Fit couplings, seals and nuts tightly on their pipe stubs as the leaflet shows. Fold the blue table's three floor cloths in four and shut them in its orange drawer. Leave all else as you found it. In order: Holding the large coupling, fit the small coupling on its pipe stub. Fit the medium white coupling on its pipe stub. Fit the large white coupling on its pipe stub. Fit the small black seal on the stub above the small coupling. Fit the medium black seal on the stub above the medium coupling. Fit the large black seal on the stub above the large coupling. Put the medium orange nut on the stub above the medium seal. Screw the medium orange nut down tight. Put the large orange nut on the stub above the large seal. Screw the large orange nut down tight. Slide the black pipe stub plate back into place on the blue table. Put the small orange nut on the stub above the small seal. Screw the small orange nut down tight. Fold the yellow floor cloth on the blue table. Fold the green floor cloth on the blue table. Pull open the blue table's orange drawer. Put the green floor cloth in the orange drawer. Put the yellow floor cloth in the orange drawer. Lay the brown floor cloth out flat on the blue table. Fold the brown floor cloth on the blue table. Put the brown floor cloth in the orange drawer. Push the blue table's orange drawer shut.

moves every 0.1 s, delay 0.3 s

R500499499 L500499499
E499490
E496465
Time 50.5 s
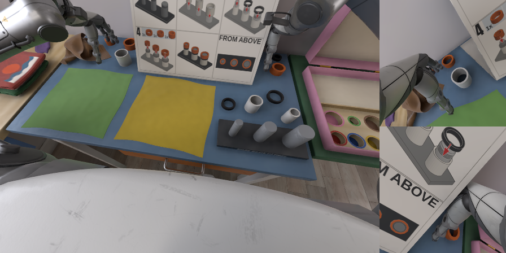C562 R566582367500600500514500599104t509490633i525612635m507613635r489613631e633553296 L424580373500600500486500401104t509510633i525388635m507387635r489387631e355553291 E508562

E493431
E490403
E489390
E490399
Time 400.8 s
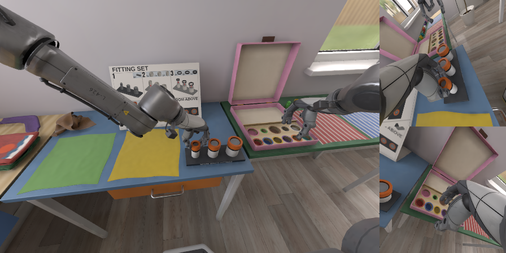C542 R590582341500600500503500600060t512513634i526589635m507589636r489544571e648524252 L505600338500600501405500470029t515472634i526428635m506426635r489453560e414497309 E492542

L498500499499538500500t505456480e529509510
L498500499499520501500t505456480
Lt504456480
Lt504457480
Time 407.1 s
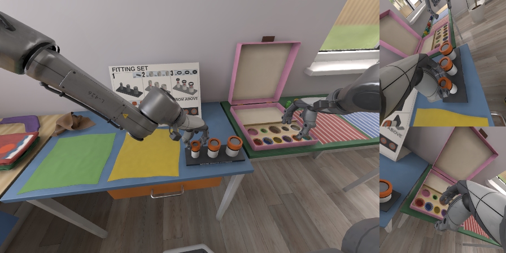C542 R590581341500600500503500600060t512513634i526589635m507589636r489544571e648524252 L505600338500600500412500453029t515472634i526428635m506426635r488453560e412499310 E492542

L498499499500509500500t505457481
L498499499500513500500t505457481
L498499499500514500500t505457481
L498499499500511500500t505457481
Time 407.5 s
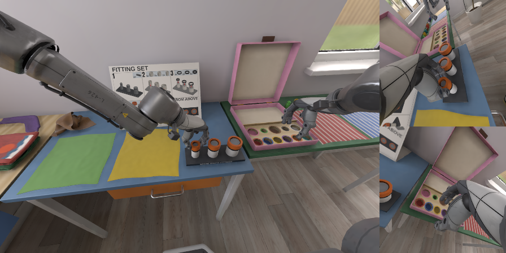C542 R590581341500600500503500600060t512513634i526589635m507589636r489544571e648524252 L505600338500600500410500456029t515472634i526428635m506426635r488453560e412499310 E492542

L498499499500506500500t505457481
Lt505457481
Lt505457481
Lt505457481
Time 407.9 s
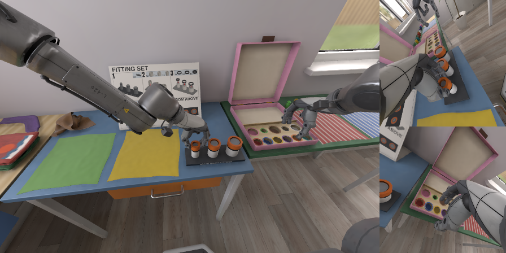C542 R590581341500600500503500600060t512513634i526589635m507589636r489544571e648524252 L505600338500600500404500472029t515472634i526428635m506426635r488453560e415495308 E492542

L498499499500503500500t505457481
L498499499500509500500t505457481
L498499499500513500500t504457481
L498499499500515500500t504457481
L498499499500512500500t504457481
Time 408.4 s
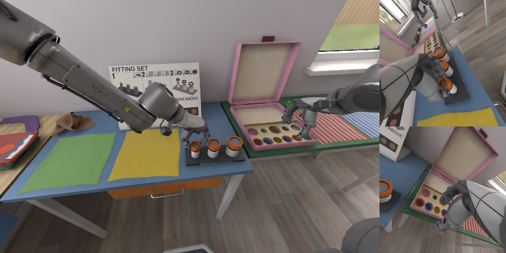C542 R590581341500600500503500600060t512513634i526589635m507589636r489544571e648524252 L505600338500600500403500475029t515472634i526428635m506426635r488453560e416495308 E492542

Lt504457481
Lt504457481
Lt504457481
Lt504457481
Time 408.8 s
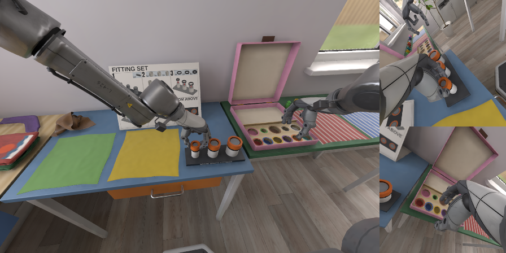C542 R590581341500600500503500600060t512513634i526589635m507589636r489544571e648524252 L504600338500600500400500493029t515472634i526428635m506426635r488453560e421492308 E492542

L498499499500503500500t504457481
L498499499500509500500t504457481
L498499499500513500500t504457481
L498499499500514500500t504457481m500522491
L498499499500511500500t504457481
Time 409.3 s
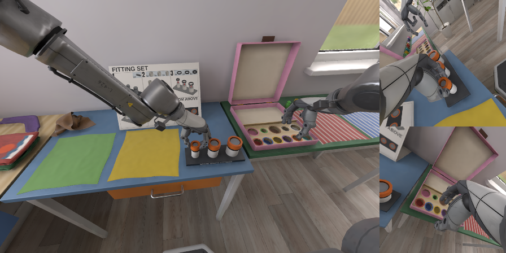C542 R590581341500600500503500600060t512513634i526589635m507589636r489544571e648524252 L504600338500600500400500496029t515472634i526428635m506426635r488453560e422491308 E492542

L498499499500506500500t504457480
Lt504457480
Lt504457480
Lt504457481
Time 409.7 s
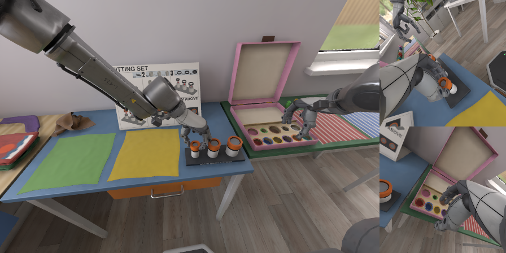C542 R590581341500600500503500600060t512513634i526589635m507589636r489544571e648524252 L504600338500600500401500513029t515472634i526428635m507426635r488453560e427490308 E492542

L499499499500503500500t504457481m498523490
L499499499500507500500t504457481
L499499499500510500500t504457481
L499499499500511500500t504457481
L499499499500511500500t504457481
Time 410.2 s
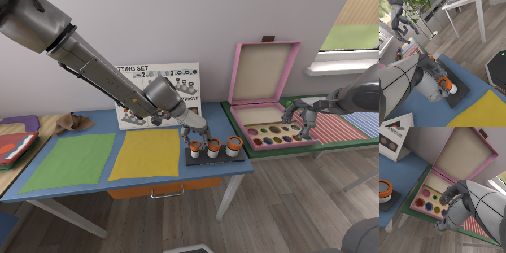C542 R590581341500600500503500600060t512513634i526589635m507589636r489544571e648524252 L504600338500600500401500517029t515472634i526428635m506426635r488453560e428490308 E492542

L498499499500511500500t504457481
L499499499500509500500t503457481
Lt503457481
Lt503457481
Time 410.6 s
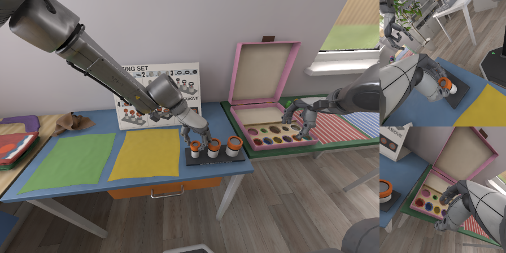C542 R590581341500600500503500600060t512513634i526589635m507589636r489544571e648524252 L504600338500600500405500532029t515472634i525427635m505426635r488453560e431491309 E492542

Lt503457481
Lt503457481
L499499499500504500500t503457481e501504503
L499499499500509500500t503457481i497524491e501508506
L499499499500513500500t503457481e501512508
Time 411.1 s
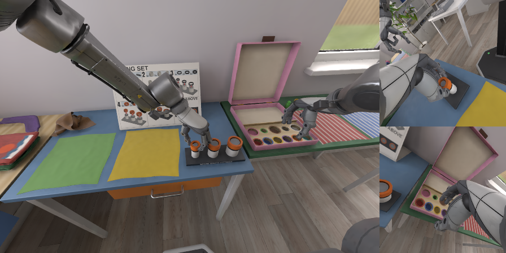C542 R590581341500600500503500600060t512513634i526589635m507589636r489544571e648524252 L504600338500600500407500537029t515472634i525427635m505426635r488453560e433491310 E492542

L499499499500515500500t503457481e501513508
L499499499500512500500t502457481
Lt502457481
Lt502457481e500504502
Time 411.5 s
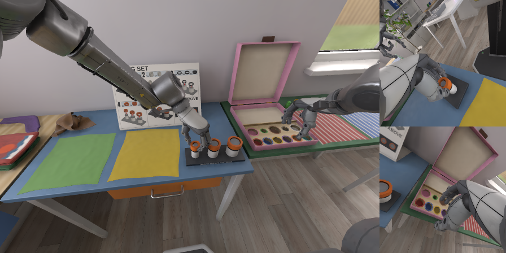C542 R590582341500600500503500600060t512513634i526589635m507589636r489544571e648524252 L504601338500600500413500549029t515472634i526428635m505426635r488453560e433494311 E492542

Lt502457481
Lt502457481
Lt502457481
L499499499500503500500t502457481
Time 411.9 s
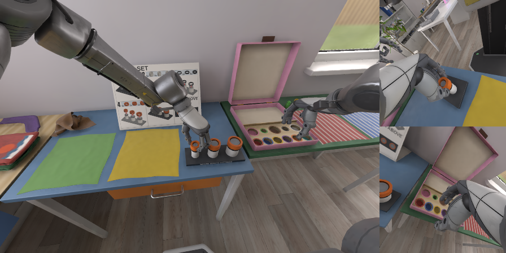C542 R590581341500600500503500600060t512513634i526589635m507589636r489544571e648524252 L504600338500600500417500556029t515472634i526428635m505426635r488453560e433496313 E492542

L499499499500508500500t502457481e500510506
L499499499500512500500t502457481e498514508
L499499499500513500500t502457481m501522490e499515508
L499499499500510500500t501458481
Lt501458481e501507504
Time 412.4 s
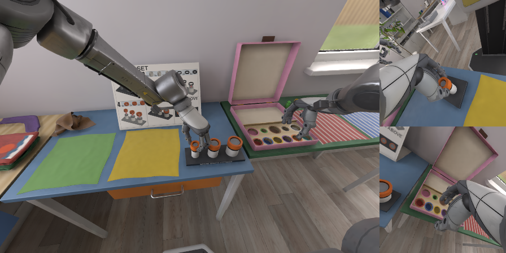C542 R590581341500600500503500600060t512513634i526589635m507589636r489544571e648524252 L504600338500600500419500559029t515472634i526428635m505426635r488453560e432498314 E492542

Lt501457481
Lt501457481
Lt501457481
L499499499500504500500t501457481
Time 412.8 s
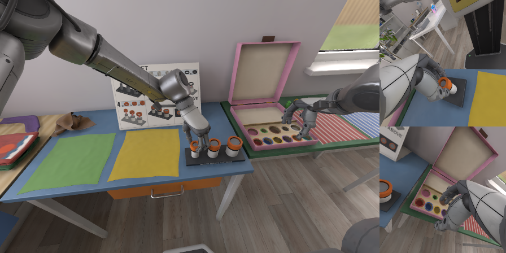C542 R590582341500600500503500600060t512513634i526589635m507589636r489544571e648524251 L504601338500600500427500569029t515472634i526428635m506426635r488453560e431502316 E492542

L499499499500508500500t501457481
L499499499500511500500t501457481
L499499499500512500500t501457481
L499499498501510500500t501458481
